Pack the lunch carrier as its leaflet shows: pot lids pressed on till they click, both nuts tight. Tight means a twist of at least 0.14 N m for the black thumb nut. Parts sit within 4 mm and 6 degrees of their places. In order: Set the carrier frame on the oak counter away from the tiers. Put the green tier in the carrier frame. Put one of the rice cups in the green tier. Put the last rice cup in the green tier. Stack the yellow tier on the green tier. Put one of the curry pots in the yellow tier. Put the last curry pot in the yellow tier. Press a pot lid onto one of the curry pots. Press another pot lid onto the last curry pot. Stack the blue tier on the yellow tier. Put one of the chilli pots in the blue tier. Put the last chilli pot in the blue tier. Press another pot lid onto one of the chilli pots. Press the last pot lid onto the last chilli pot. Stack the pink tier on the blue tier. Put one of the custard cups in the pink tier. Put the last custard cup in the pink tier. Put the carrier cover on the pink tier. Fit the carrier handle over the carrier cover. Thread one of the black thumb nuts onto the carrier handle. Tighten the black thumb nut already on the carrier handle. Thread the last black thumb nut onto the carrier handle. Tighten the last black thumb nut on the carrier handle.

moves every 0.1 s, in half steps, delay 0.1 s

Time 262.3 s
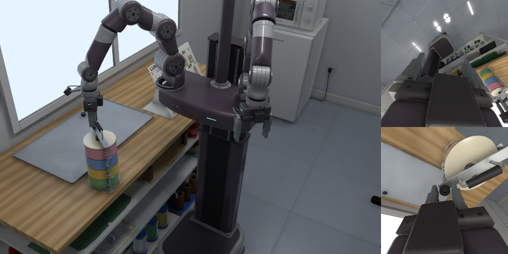C534 R410731591500600499522499402034e448620613 L561700530500600500403500476094e567603587

R502498499500496500500
hold
hold
R501500502500548500488
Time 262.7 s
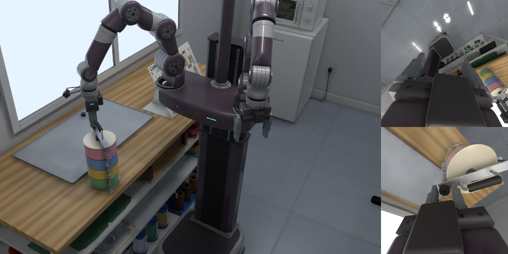C534 R410731590500600500532500405034e448620613 L561700530500600500403500476094e567603587

R501500502500594500500
R502498501502612499500
R502498501502614499500
R502498501502612499496
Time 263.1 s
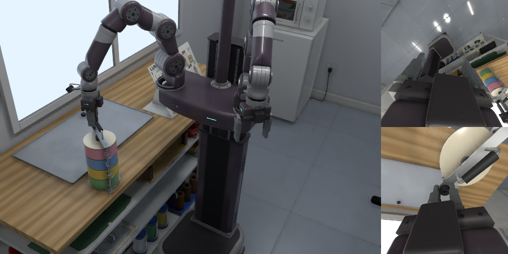C534 R410731591500600500478500402025e448620613 L561700530500600500403500476094e567603587

R502498501500614500500
R502498501499614498500
R503498503501612498500
R503498503501614498500
